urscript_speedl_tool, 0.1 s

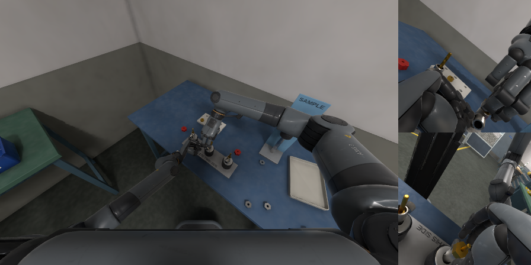R 59 568 386, -1 100 1, -62 0 -78, 32, tips 17 22 123, 26 71 125, 6 71 125, -13 40 66. L 22 611 379, 96 26 9, 9 0 -100, 0, tips 23 -44 81, 23 -47 124, 6 -44 75, -13 -40 67. Base. Head 0 52. Camera 696, 0 79 62, 100 0 0

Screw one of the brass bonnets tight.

speedl(in_tool([0.000, 0.000, 0.000, 0.08, -0.01, -1.93]), a=5) # right
rq_move(168) # right
set_thumb([0.000, 0.000, 0.000]) # right
set_index([0.000, 0.000, 0.000]) # right
set_middle([0.000, 0.000, 0.000]) # right
set_ring([0.000, 0.000, 0.000]) # right
speedl(in_tool([0.000, 0.000, 0.000, 0.00, 0.00, 0.00]), a=5) # left
rq_move(255) # left
set_thumb([0.000, 0.000, 0.000]) # left
set_index([0.000, 0.000, 0.000]) # left
set_middle([0.000, 0.000, 0.000]) # left
set_ring([0.000, 0.000, 0.000]) # left
set_base([0.000, 0.000, 0.00])
set_head([0.00, 0.00])
